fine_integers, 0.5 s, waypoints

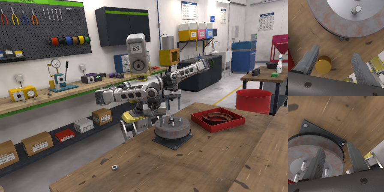R 477 -136 154, -21 10 -97, -43 -90 0, 44. L 321 84 146, 15 -10 -98, -56 -83 0, 64. Base. Camera 1226 -518 567, -88 39 -28, 43 90 -10
47701,-13574,15417,-29893,6821,3601,4397,32064,8359,14556,29431,-8919,2629,6394,0,0,0

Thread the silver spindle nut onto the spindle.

48809,-27982,10009,-30432,6798,1479,4397,26272,14495,6567,29424,-10933,111,7304,11,3,0
